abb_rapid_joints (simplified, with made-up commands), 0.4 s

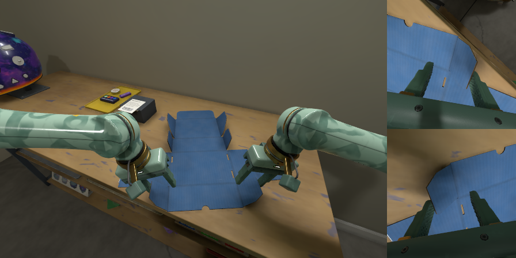R joints 84 52 -72 121 115 -99 94, 457 -161 52, 2 27 -96, -5 96 27, 60. L joints 111 41 -104 123 109 -73 105, 442 90 54, 5 -29 -96, -6 95 -29, 60. Torso joints 210. Base. Head 0 40. Camera 210 0 453, 76 0 -64, 0 -100 0
T_ROB_R: MoveAbsJ [83.6,51.8,-72.3,121.2,115.1,-99.0,94.5], v10, fine, tool0;
T_ROB_R: g_MoveTo 60.5;
T_ROB_L: MoveAbsJ [110.9,41.0,-104.5,122.9,108.8,-72.7,105.5], v10, fine, tool0;
T_ROB_L: g_MoveTo 59.9;
Set_torso [210.4];
Set_base [0.0,0.0,0.0];
Set_head [0.0,40.1];

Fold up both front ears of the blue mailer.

T_ROB_R: MoveAbsJ [83.1,51.1,-69.1,121.4,117.2,-94.1,92.8], v100, fine, tool0;
T_ROB_R: g_MoveTo 52.5;
T_ROB_L: MoveAbsJ [109.8,41.1,-101.0,123.1,108.5,-68.3,104.3], v100, fine, tool0;
T_ROB_L: g_MoveTo 51.4;
Set_base [0.0,-0.1,0.0];
Set_head [-0.1,40.1];
